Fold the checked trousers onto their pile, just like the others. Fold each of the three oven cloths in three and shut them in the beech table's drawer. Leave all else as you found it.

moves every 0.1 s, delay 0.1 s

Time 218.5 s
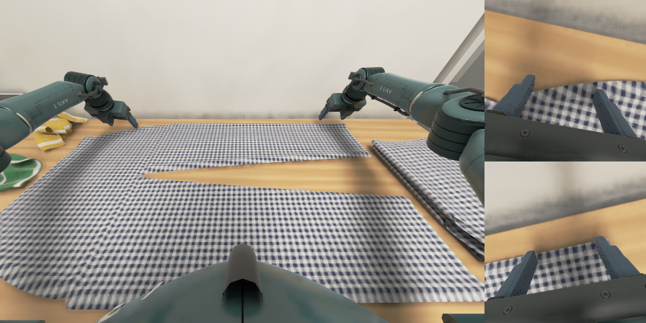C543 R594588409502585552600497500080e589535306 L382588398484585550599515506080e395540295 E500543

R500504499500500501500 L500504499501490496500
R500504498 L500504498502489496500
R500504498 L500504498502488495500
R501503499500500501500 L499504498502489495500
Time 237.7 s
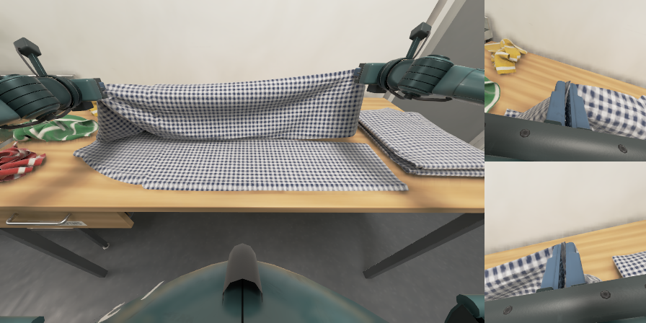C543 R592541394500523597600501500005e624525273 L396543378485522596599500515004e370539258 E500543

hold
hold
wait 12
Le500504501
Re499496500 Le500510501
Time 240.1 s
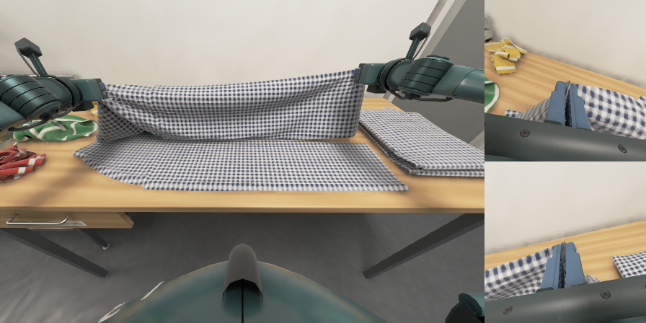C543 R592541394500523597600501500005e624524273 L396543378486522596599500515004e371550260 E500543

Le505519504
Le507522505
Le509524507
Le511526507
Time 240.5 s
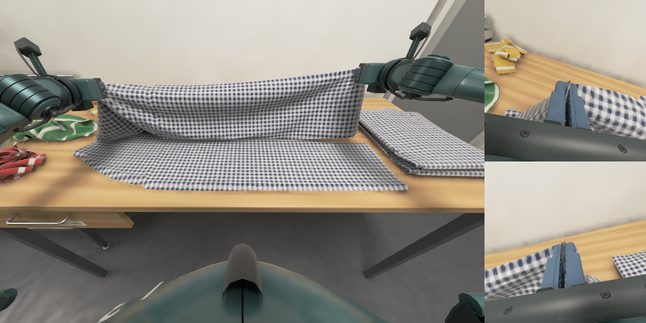C543 R592541394500523597600501500005e624524273 L396543378485522596599500515004e373558262 E500543

Le513527508
Le516529509
Le519530511
L500499500e522530512
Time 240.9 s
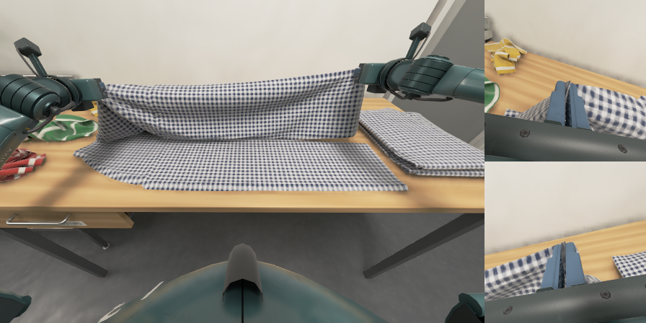C543 R592541394500523597600501500005e624524273 L396543378485522596599501515004e379569265 E500543

L500499500501500500500e525529514
Le528528515
Le531526516
L500499500e534522517
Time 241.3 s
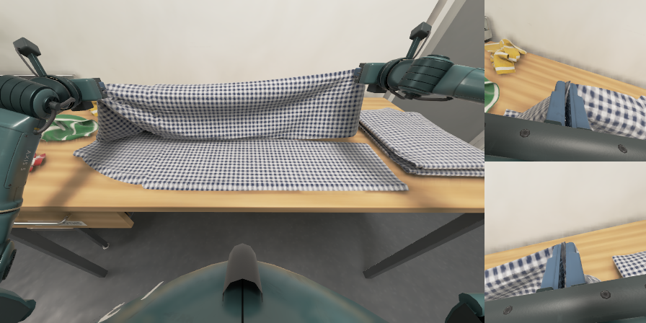C543 R592541394500523597600501500005e624524273 L396543378485522597599500515004e389582271 E500543

Le535519518
Le537517518
L500499500e539513519
R500500499501500500500 Le536510516
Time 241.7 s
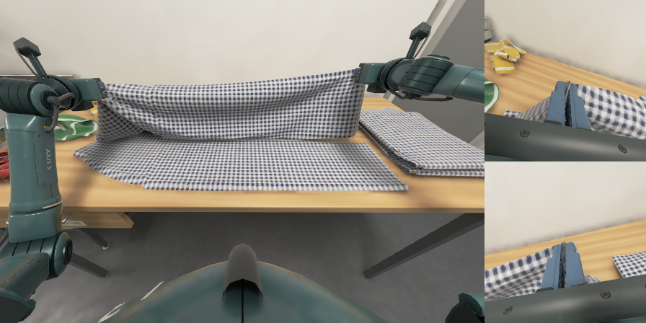C543 R592541394500523597600501500005e624524273 L396543378485522596599500515004e404591278 E500543

R501503496502500500500 L500502497502501500500
R501506492504500499500 L500504494504501500500
R501507488505500499500 L500505491505502501500
R500509487505500500500e509525490 L501506491505502501500
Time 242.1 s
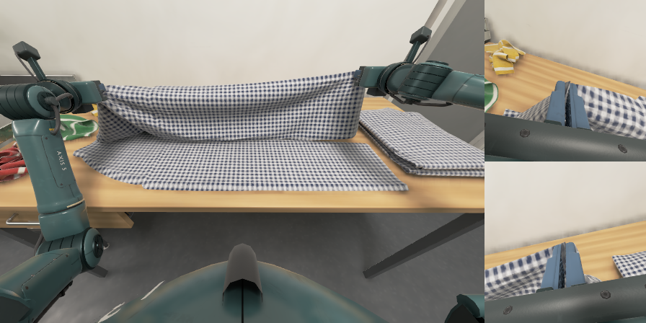C543 R592542392500520598600500500005e625526271 L396544376486519597599500514004e413595280 E500543

R497508489505500501500e508537493 L500506492504502500500
R497507492504500501500e505542495 L500504494504502500500e500505492
R502504493503501500500e502540494 L500503495e496505489
R503503493503500500500e500539495 L500504495502501500500e497505490
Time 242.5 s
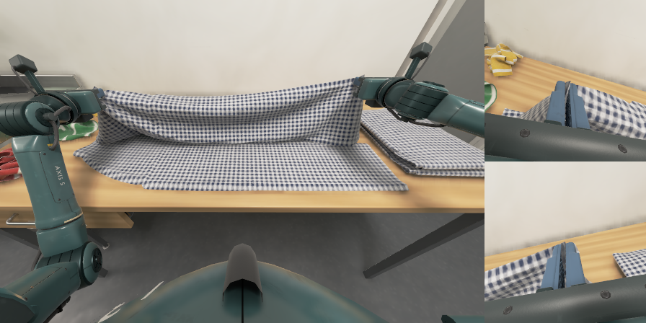C543 R591545387499513599600500501005e628540268 L396546373489513599599500511004e414599275 E500543

R500502494503500500500e497538496 L500502496503501500500
R502504493503501500500e494541496 L500503496503501500500
R503504492503501500500e490547495 L500504495503501501500
R505505490504501500500e484554494 L500505494503502501500
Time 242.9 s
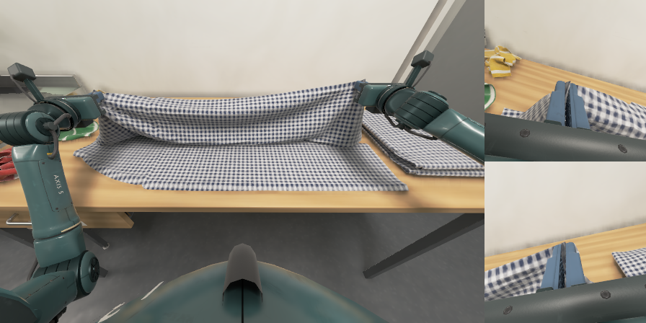C543 R591547384499510600600500501005e627557266 L396548371490509599599499510004e413602271 E500543

R505507489504501501500e480553493 L500505493504502500500
R505508488505501501500e477551491 L499505492505502500500
R504509485506501500500e470554489 L500507490506502500500e508511485
R504511482507502500500e465553486 L500509489506503501500e508511482
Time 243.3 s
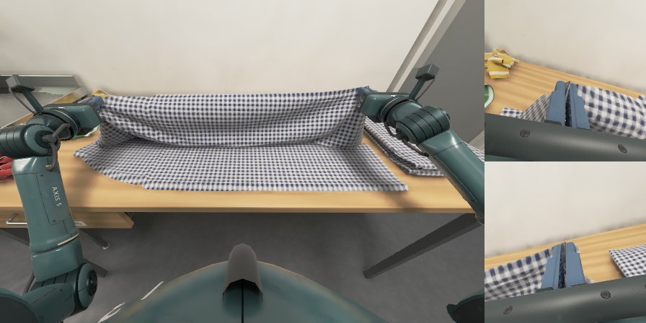C543 R592550380499504600600500501005e620578262 L396550368493504600600500507004e414605265 E500543

R504512481507502500500e466545482 L500509488507503501500
R503511480507501499500e470536481 L499509488507503501500
R502510480507501499500e474529479 L500509488507503500500
R502510481507501500500e478524478 L500509488507503500500
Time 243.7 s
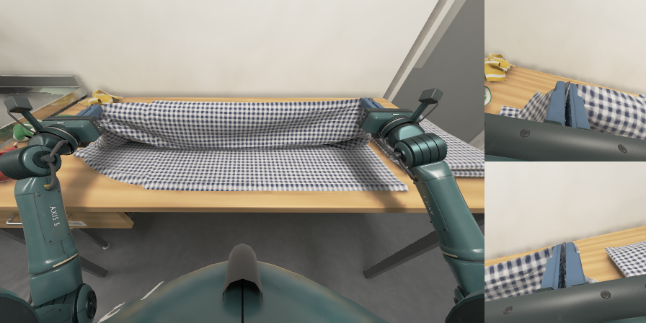C543 R592554372499494600600499501005e607597255 L397554363497494600600500503004e416609256 E500543

R501510481506501500500e480519478 L499510488506502500500
R500510481505501500500e481516478 L499510489505502500500
R500510481505500500500e482514478 L499510489504502500500
R500510481504500500500e484512478 L499510489504502500500
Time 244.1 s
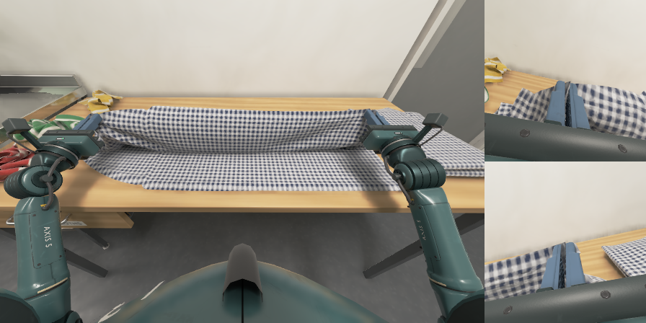C543 R593559363500485599600499500005e598606245 L397558358501485599600500499004e415611246 E500543

R500510481504500500500e485510477 L499510488504502500500
R500510481504500500500e486508477 L500510488504502500500
R500510481504500500500e488506476 L500510489504502500500
R500510480504500500500e490504475 L500510489504502501500
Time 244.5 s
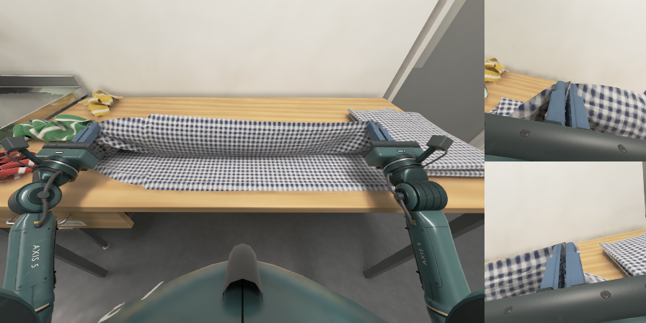C543 R593564355500480598600499500005e592610235 L397563353504479598600500496004e411611236 E500543

R499509480504500500500e492502475 L500510489504502500500
R499509480504500500500e494500475 L500511489503502500500
R499509481504500500500 L499511490503502500500
R499509481505500500500 L499510490504502500500
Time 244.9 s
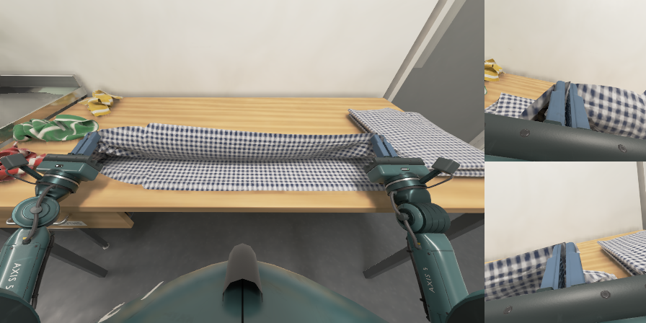C543 R593568346500475597600499500005e589611224 L397567349506474596600500494004e404606225 E500543

R499509480505500500500 L500510489505502500500
R499508482504500501500 L500509489504502500500
R499506486503500501500 L500507492503501500500
R499504491 L500504495502501500500
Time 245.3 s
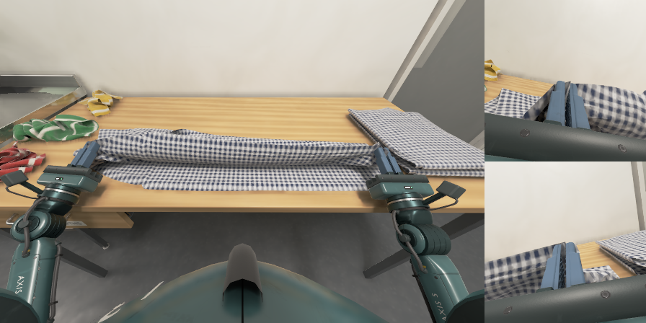C543 R593572338500469595600499499005e589608213 L396572344509469595600501491004e417612225 E500543

R499502496501499500500
hold
L500500500
hold
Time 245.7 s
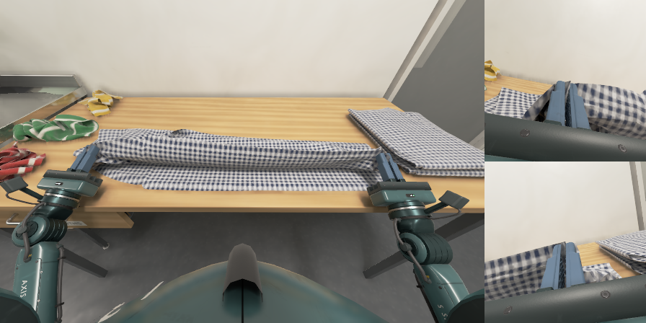C543 R593573335500467595600499500005e591606209 L396573343509468594600501490004e421614225 E500543

hold
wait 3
R500494504498500503500 L500496502498500498500
R500489508496499504500 L499492504495500497500
R500486510496499505500e487512518 L499491504494499496500
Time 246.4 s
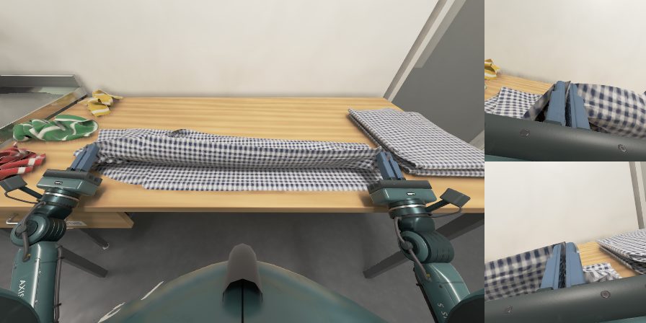C543 R593572336501469595600501500005e590607210 L396572343509469595600499491004e419613225 E500543

R500487511495499505500e482514522 L500492505494499496500e457476488
R499487510495499506500e481513524 L500492505494499496500e460475492
R499485512494499506500 L502487505494500495500e483491504
R500482515493499508500 L502484507493500494500
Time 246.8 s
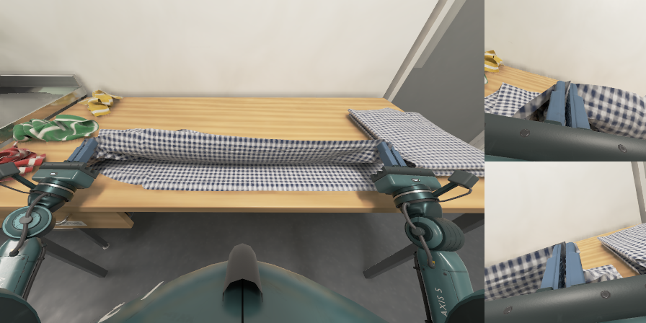C543 R593567340501477597600507501005e584611218 L396568345506477597599493492004e403604220 E500543

R499480518492498509500 L499485509491499493500
R499480519491498509500 L498486510490498492500
R499481519491499508500 L499487510490498492500
R500483519491499508500 L500487510490498493500
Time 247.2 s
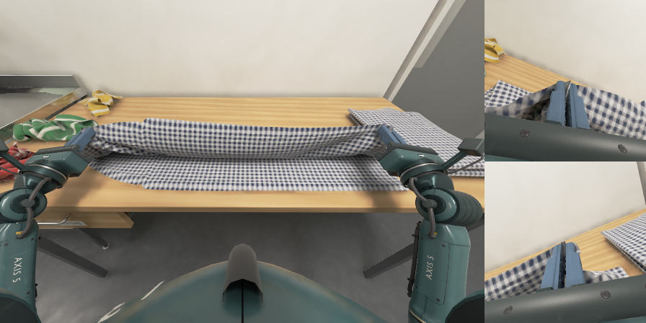C543 R593559347501489599598519501005e579615236 L397562349503489599598481495004e410610231 E500543

R500485519491499509500 L500488510491498493500
R500486520492500509500 L500488511492498492500
R499488520493501509500 L500489511492498492500
R500489521493502508500 L500490512492497492500
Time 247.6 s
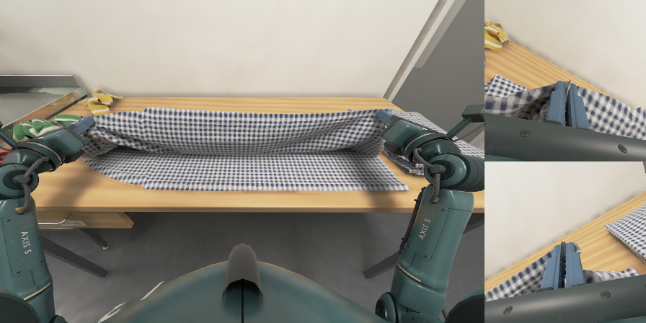C543 R593553356501502600595531499005e580612255 L396556353500502600595470501004e411610245 E500543

R500489521493503508500 L500490513493496492500
R500489522493504509500 L500490514494496492500
R499489523494504509500 L500490514494497492500
R500490524494504509500 L500491515493496491500
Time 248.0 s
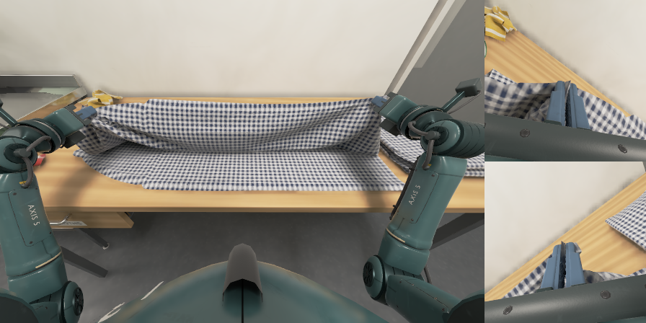C543 R593548365504513599590542491005e579606271 L397552359495512599591459509004e410606258 E500543

R500491524494504509500e500480528 L500491516493496491500
R499491525493504509500e513478522 L500492517493496492500
R499492525493504508500e524476517 L500493518493496492500
R500494526494503508500e523475516 L501493518494496492500
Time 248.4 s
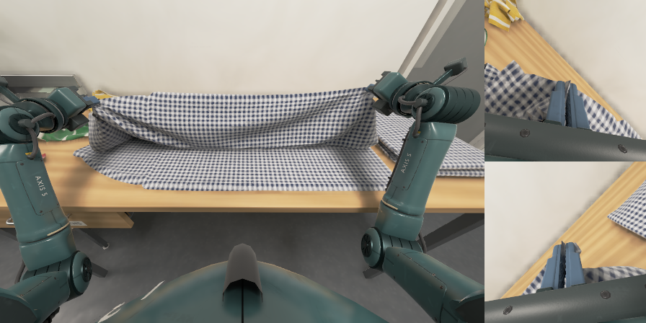C543 R593544376508523597584552481005e580597283 L396549366492523597584449519004e410600271 E500543

R500496523495503508500e516478514 L501494517495497493500
R499497517496502506500e509483511 L500496512496498495500
R500497511498502503500e504489507 L500497507497498496500
R500499505499501501500
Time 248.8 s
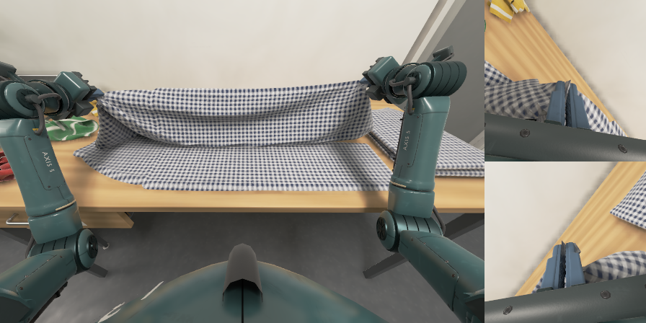C543 R593543385509531595577558474005e587588289 L397547372491531595578443526004e411594280 E500543

hold
L500500500
hold
hold
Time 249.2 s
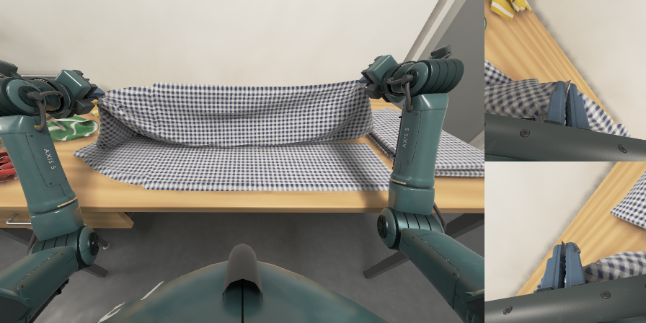C543 R593543385509532594577558473005e587587290 L397547373491532594577443527004e411593281 E500543

hold
hold
hold
hold
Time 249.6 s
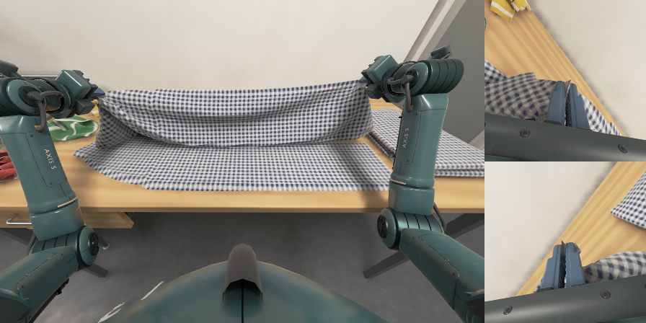C543 R592543385509531594577558473005e587587290 L397547373491532594578443527004e411593281 E500543

hold
hold
hold
hold
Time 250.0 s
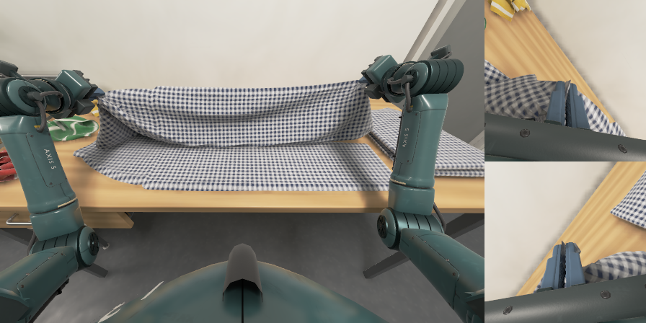C543 R592543385509531594577558473005e587587290 L397547373491532594578443527004e411593281 E500543

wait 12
L499500500
Re500499498 Le500499498
Re500498495 L500501500e501497495
R501501499e500496493 Le503496493
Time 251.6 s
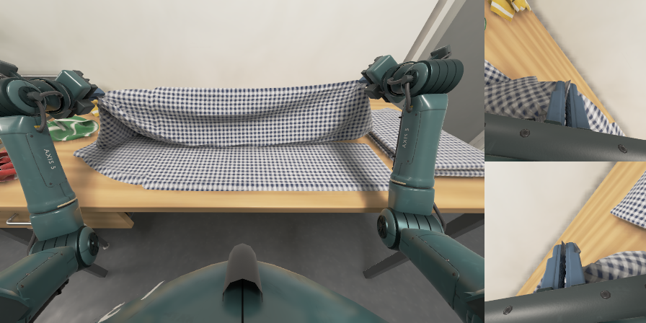C543 R592543385509531594577558473005e587587289 L397547373491532594578443527004e411593281 E500543

Re501495491 Le504494491
Re501492489 Le504493490
Re501491489 Le505491488
Re502490488 Le505491488
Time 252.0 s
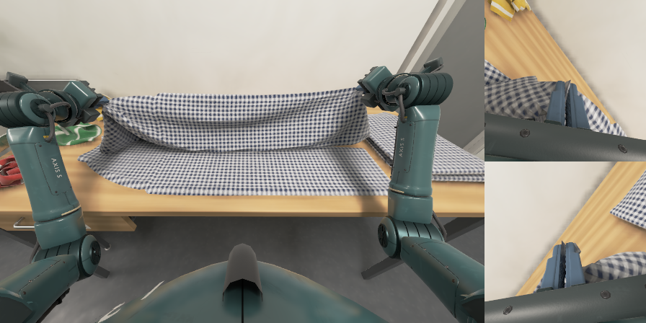C543 R593550385509531595577558473005e588591286 L397554373491532594578443527004e413597277 E500543

Re502490488 Le505490489
Re503489489 L499500499e505490489
R500499500e503490490 Le504491491
Re502491492 L500499500e503492493
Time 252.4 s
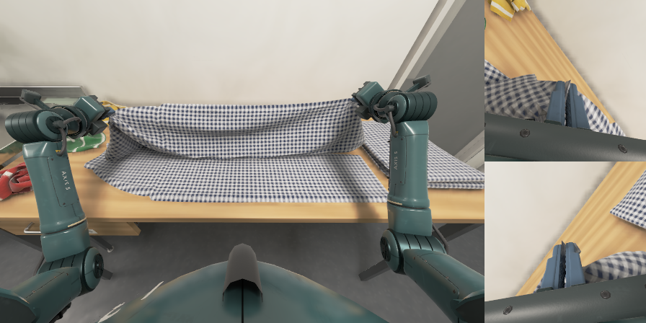C543 R593558385509531595577558473005e588595281 L397562373491532594578443527004e415601272 E500543

Re502493494 Le502494495
R501500500 L500499500
hold
hold
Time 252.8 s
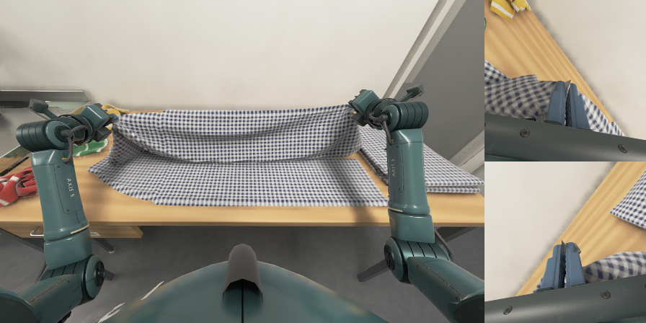C543 R592563385509532594577558473005e590596278 L397567373491531594578443527004e416603270 E500543

hold
hold
R500502496 L500501497
R500504491 L500503495
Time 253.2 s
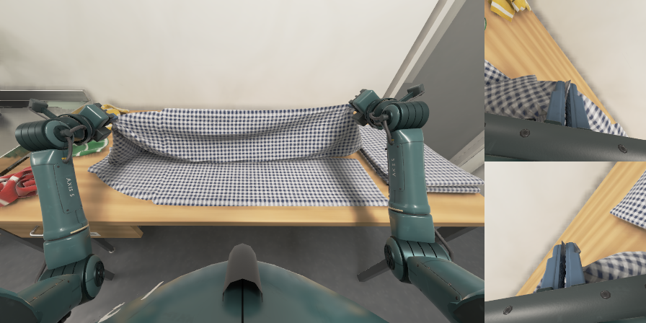C543 R593562385509531594577558473005e590596278 L397566373491532594578443527004e416603270 E500543

R501507485 L500506492
R501510482 L500506490
R500511481500501500500 L499507488
R500511481 L499508488
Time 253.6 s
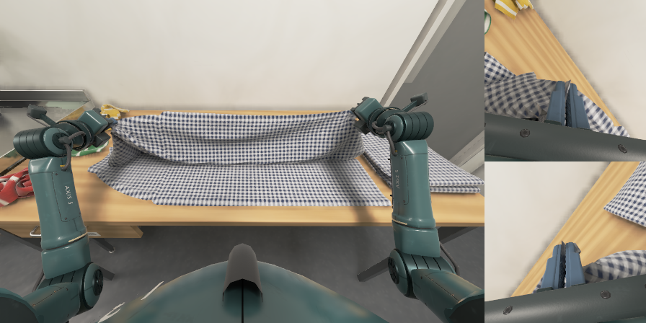C543 R593566379509531595577558474005e590599273 L397569369491532594578443527004e416605267 E500543

R500511481 L499509489
R501511481 L500508489
R501511481 L500508488
R500511481 L499509488
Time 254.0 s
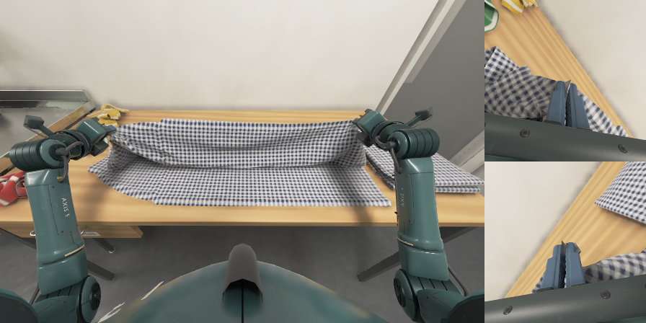C543 R592571370509531594577558473005e591604264 L397573364491532594578443527004e416608261 E500543

R500511482 L499509489
R500512482 L499509489
R500512482 L500509488
R500511481500501500500 L500510488
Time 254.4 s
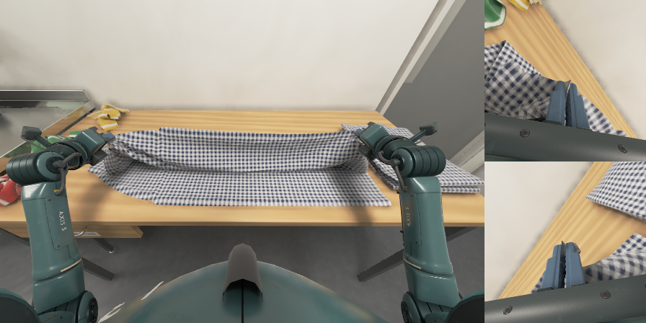C543 R592576363509531594577558473005e591608255 L396577359491532594578443527004e417610255 E500543

R500511482 L500510488
R501512482 L499510488
R500512482e499502474 L499510488
R500512481 L500510487
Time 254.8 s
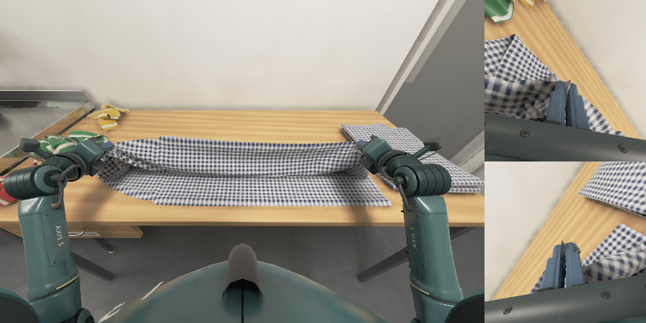C543 R592581355510531594577558473005e589610245 L396581354491532594578443527004e419612248 E500543

R500512481 L500510487
R500513482 L499511488500499499500
R500512482 L499511488
R500512482 L500512487
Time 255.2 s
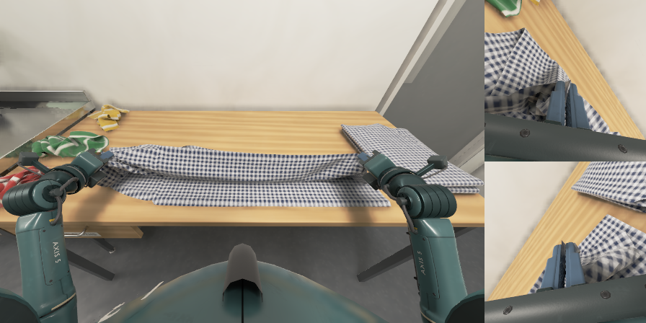C543 R592587347510531594577558473005e588612234 L396586349491532594577442527004e421614241 E500543

R501512482 L500512487
R501512482 L500512487
R500513481 L499512487
R500513482 L499512487
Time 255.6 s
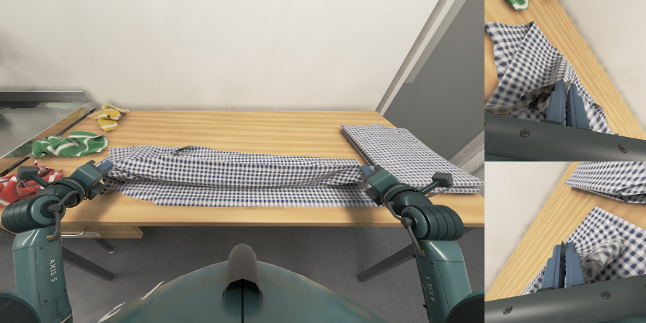C543 R592592339509531595577558473005e586612223 L396591343490531594577443527004e424615233 E500543

R500513482 L500513487
R500513482 L500513487
R500513482e482499478 L500513487
R500513482499501499500e476500480 L500513486
